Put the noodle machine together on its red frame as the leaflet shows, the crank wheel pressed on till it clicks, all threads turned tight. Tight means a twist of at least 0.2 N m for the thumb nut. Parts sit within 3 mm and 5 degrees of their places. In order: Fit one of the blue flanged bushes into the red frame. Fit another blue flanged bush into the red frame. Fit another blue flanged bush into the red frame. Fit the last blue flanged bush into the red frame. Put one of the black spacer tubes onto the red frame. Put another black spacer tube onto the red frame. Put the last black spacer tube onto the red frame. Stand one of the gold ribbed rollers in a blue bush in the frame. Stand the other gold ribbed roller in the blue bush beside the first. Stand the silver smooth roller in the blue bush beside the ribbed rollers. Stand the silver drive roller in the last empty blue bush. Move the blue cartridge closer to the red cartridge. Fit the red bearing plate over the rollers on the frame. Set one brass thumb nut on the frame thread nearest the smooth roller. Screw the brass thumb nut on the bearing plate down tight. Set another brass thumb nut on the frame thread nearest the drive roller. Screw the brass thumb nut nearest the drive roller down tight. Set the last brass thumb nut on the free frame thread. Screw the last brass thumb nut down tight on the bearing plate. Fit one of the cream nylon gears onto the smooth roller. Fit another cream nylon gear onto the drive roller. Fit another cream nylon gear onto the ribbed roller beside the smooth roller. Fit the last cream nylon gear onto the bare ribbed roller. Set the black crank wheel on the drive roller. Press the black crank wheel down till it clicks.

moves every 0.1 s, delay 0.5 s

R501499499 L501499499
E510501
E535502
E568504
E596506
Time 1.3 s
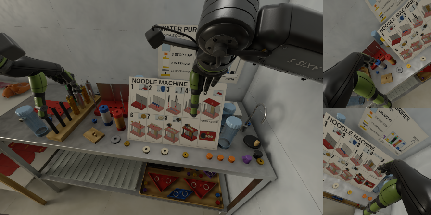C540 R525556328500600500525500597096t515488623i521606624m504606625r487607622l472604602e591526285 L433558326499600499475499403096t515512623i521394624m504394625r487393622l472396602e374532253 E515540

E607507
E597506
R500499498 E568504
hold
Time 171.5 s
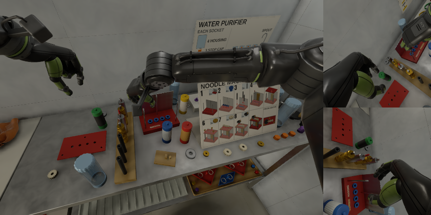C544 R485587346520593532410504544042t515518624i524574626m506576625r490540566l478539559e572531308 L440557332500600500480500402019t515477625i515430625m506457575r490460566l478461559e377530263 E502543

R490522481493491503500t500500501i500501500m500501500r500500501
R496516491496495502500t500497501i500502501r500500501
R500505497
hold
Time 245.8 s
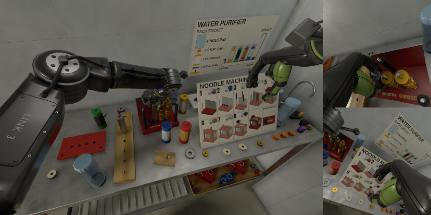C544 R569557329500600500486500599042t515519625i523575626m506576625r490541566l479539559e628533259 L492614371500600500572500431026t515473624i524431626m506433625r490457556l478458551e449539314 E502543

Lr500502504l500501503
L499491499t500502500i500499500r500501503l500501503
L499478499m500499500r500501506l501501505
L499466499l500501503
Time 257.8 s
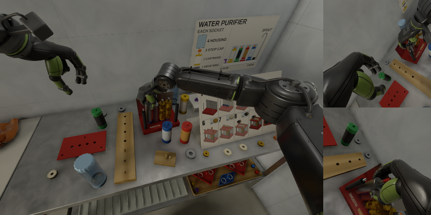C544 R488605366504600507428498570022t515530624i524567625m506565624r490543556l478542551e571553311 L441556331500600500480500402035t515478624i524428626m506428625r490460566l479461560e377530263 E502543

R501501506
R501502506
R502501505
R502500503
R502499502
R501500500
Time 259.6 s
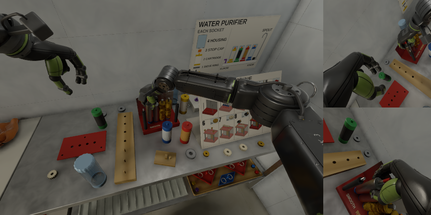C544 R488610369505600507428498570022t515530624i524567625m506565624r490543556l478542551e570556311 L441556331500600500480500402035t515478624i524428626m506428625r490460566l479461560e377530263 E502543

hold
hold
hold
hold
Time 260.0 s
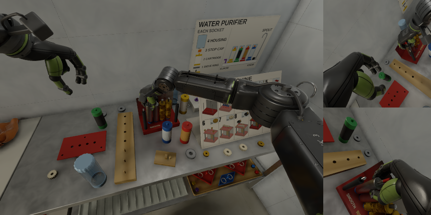C544 R488611369505600507428498570022t516529624i524567625m506564624r490543556l478542551e570557311 L441556331500600500480500402035t515478624i524428626m506428625r490460566l479461560e377530263 E502543

R501501499t502512497i498492498m500496499
Rt501500500i500500501m500499500
Rt500498500i500502500m500502500
Rt500496500i500504500m500504500
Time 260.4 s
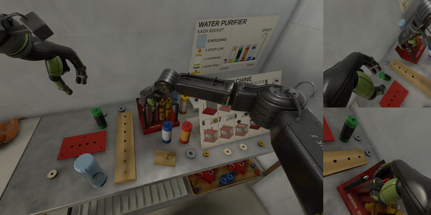C544 R488613369504600507428498570022t516529624i524567625m506564624r490543556l478542551e570557311 L441556331500600500480500402035t515478624i524428626m506428625r490460566l479461560e377530264 E502543

R501501499t500496500i500504499m500505500
hold
Rt500497500i500500499m500501500r500499502l500499501
Ri500499500m500501501r500499504l500499503
Rt499498500i500500501m500501501r500498507l501498506
Rl500500504
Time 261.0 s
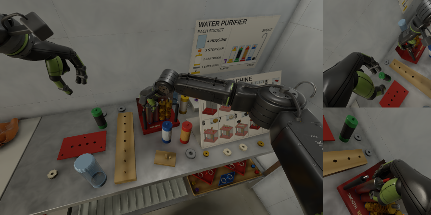C544 R488613369504600507428498570027t516526624i524570626m506567624r490543556l478542551e570558311 L441556332500600500480500402035t515478624i524428626m506428625r490460566l479461560e377530264 E502543

R501490499m500501500r500500503l500500502
R501476499r500500502l500500502e501485500
R501464499r500500502e500480500
R501460498r500500502e499480500
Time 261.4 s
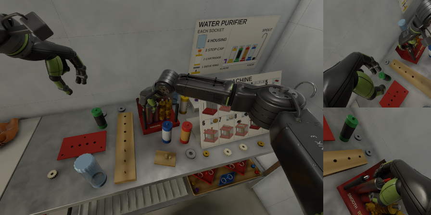C544 R488613369505600507428498570033t516523624i524572625m506570624r490542558l478541552e570558311 L441556331500600500480500402035t515478624i524428626m506428625r490460566l479461560e377530264 E502543

R505461495r500500502l501500501e504479498
R512462489500502499500l501500501
R522477481500504499500
R532501472501505499500l500499501
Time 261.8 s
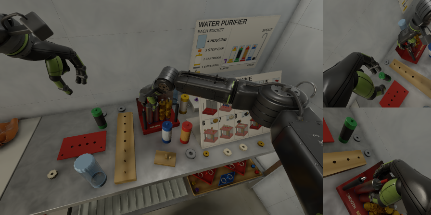C544 R488609369504600507428498570035t515522624i524572626m506571625r490541563l478540556e570555311 L441557331500600500480500402035t515478624i524428626m506428625r490460566l479461560e377530263 E502544

R538520467500505498500
R539526466500505498500
R534526470500504499500
R526527476500504499500
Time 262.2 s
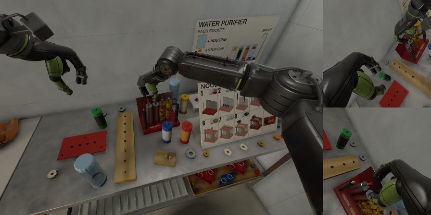C544 R490592367505600507429498571036t515522624i524572626m506572625r490541566l479540558e573545310 L441557331500600500480500402035t515478624i524428626m506428625r490460566l479461560e377530263 E502544

R515521485
R507510493500501499500 L500499499
hold
hold
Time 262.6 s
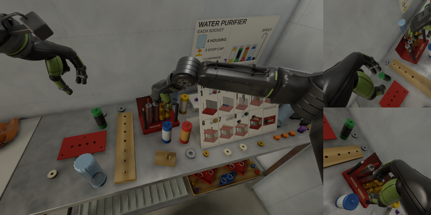C544 R505598355508599508435499576036t515522624i524572626m506572625r490540566l478539559e589546305 L441556331500600500480500402035t515478624i524428626m506428625r490460566l479461560e377530264 E502543

hold
hold
R495508498t500494500i499506499m500506500e492500504
R490517497t500488500i499512499m500512500e490507506
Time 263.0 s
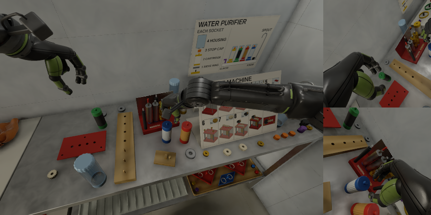C544 R512606348509599508438499578036t515522624i524572626m506572625r490540566l478539559e596551302 L440556332500600500480500402035t515478624i524428626m506428625r490460566l479461560e377530264 E502543

R491520497i500511500e489512506
R494519498e493511503
R499520498m500502500
R501516498
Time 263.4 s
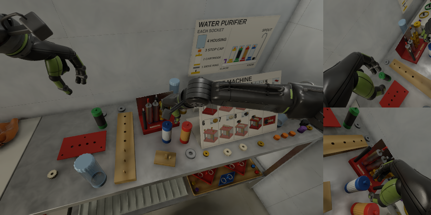C544 R512606348509599508438499578036t515521624i524572626m506572625r490540566l478539559e596551302 L440556332500600500480500402035t515478624i524428626m506428625r490460566l479461560e377530264 E502543

R501510498
hold
hold
hold
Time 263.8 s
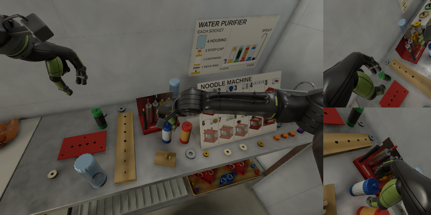C544 R508616347510599508438500578059t515510624i524584625m506583625r490540566l478539559e593554304 L440557332500600500480500402035t515478624i524428626m506428625r490460566l479461560e377530263 E502543

R502498500t500513500i500488500m500488500
R502498501
Rt500511500i500489500m500490500
Rt500504499i499499499m500499499
Rt501511498i499496499m500497499r500500497l501501498
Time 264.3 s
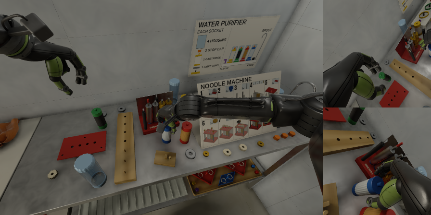C544 R508620347509599508438500578060t515510624i524584626m506584625r490540566l478539559e592558304 L440557332500600500480500402035t515478624i524428626m506428625r490460566l479461560e377530264 E502543

Rt502519496i499492498m500493498
Rt501518496i499491498r500500497l501500497
Rt501519496i499488498m499490497r500500497l500500498
Rt500513498i499491499m499493499l500500498
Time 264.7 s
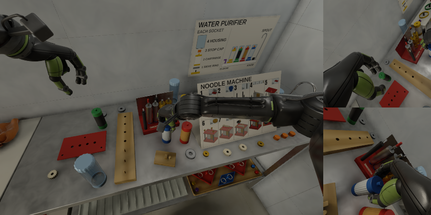C544 R509620348509599508438500578040t515519625i524574626m506573625r490540566l478539559e592557304 L440557332500600500480500402035t515478624i524428626m506428625r490460566l479461560e377530264 E502543

Rr500500497l500500498
Ri499492499l501501498
Rt501514497r500501497l500501498
R501496499500501500500
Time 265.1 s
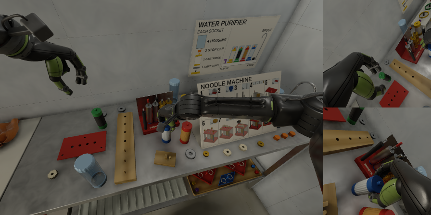C544 R509620348509599508438500578038t515521624i524575625m507573625r490540563l479540556e592557304 L440557332500600500480500402035t515478624i524428626m506428625r490460566l479461560e377530264 E502543

R502483500500504500500r500501498l500500498
R504468501500507500500
R510457504500511500500m500494498r500501498l500501498
R514451508500515500500t501516496i499491498m500493497e501472498
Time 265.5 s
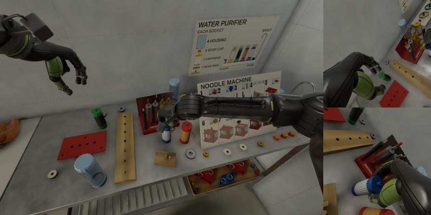C544 R509620348509599508438500578038t515520624i524574626m506572625r490540560l479540554e592557304 L440557332500600500480500402035t515478624i524428626m506428625r490460566l479461560e377530264 E502543

R516449509500517500500t501518496i499490498m500492497r499501499e498469498
R516452509500517500500t501520495i499489498m500491497
R514469508499514500500i499490498
R511489506499511500500r500501500
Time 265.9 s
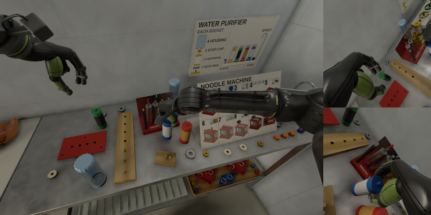C544 R510611348510599507444500583038t515520624i524574626m506573626r490541557l479541552e592554304 L440557331500600500480500402035t515478624i524428626m506428625r490460566l479461560e377530263 E502543

R506510502500506500500
R503524500
R501531499
R501532499
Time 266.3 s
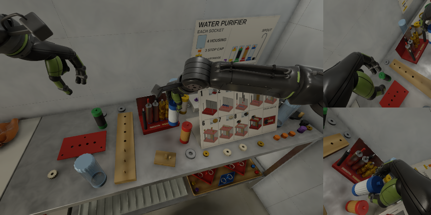C544 R516591352511599505465499594038t515521624i524574625m506572625r490542556l478542551e593542303 L440557332500600500480500402035t515478624i524428626m506428625r490460566l479461560e377530264 E502543

R500531498e499515502
R501531498e498514502
R501529499e497514502
R501527499
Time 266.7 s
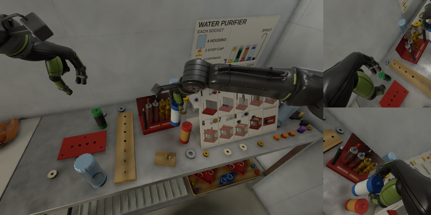C544 R518596354511599503472500596038t515521624i524574625m506572625r490543556l478542551e592544303 L440557332500600500480500402035t515478624i524428626m506428625r490460566l479461560e377530264 E502543

R501516499
hold
hold
hold
